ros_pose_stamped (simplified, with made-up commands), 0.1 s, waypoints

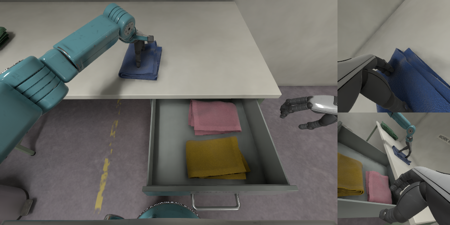R 417 -382 840, 13 20 -97, 52 82 24, 50, tips 15 15 125, 21 79 125, 4 80 125. L 738 120 827, 0 1 -100, -100 5 0, 92, tips 15 7 125, 21 -101 124, 4 -100 125. Base. Head 0 57. Camera 177 0 1254, 54 0 -84, 0 -100 0
right_pose: {position: {x: 0.4174, y: -0.3825, z: 0.8400}, orientation: {x: 0.276, y: 0.954, z: 0.115, w: 0.034}}
right_gripper: {position: 0.0496}
right_thumb: {thumb_x: 0.0154, thumb_y: 0.0146, thumb_z: 0.1248}
right_index: {index_x: 0.0210, index_y: 0.0788, index_z: 0.1254}
right_middle: {middle_x: 0.0043, middle_y: 0.0796, middle_z: 0.1253}
left_pose: {position: {x: 0.7377, y: 0.1205, z: 0.8265}, orientation: {x: -0.690, y: 0.724, z: 0.001, w: 0.003}}
left_gripper: {position: 0.0923}
left_thumb: {thumb_x: 0.0149, thumb_y: 0.0068, thumb_z: 0.1246}
left_index: {index_x: 0.0211, index_y: -0.1007, index_z: 0.1244}
left_middle: {middle_x: 0.0043, middle_y: -0.1003, middle_z: 0.1253}
base: {forward: 0.0000, left: 0.0000, turn_left: 0.000}
head: {pan: 0.000, tilt: 0.998}

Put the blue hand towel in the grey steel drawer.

right_pose: {position: {x: 0.4175, y: -0.3825, z: 0.8393}, orientation: {x: 0.276, y: 0.954, z: 0.116, w: 0.034}}
right_gripper: {position: 0.0500}
right_thumb: {thumb_x: 0.0155, thumb_y: 0.0143, thumb_z: 0.1248}
right_index: {index_x: 0.0210, index_y: 0.0790, index_z: 0.1254}
right_middle: {middle_x: 0.0043, middle_y: 0.0798, middle_z: 0.1254}
left_pose: {position: {x: 0.7351, y: 0.0750, z: 0.8261}, orientation: {x: -0.673, y: 0.740, z: 0.001, w: 0.001}}
left_gripper: {position: 0.0919}
left_thumb: {thumb_x: 0.0147, thumb_y: 0.0066, thumb_z: 0.1245}
left_index: {index_x: 0.0212, index_y: -0.0997, index_z: 0.1254}
left_middle: {middle_x: 0.0040, middle_y: -0.0998, middle_z: 0.1256}
base: {forward: 0.0000, left: 0.0002, turn_left: 0.000}
head: {pan: 0.000, tilt: 0.990}
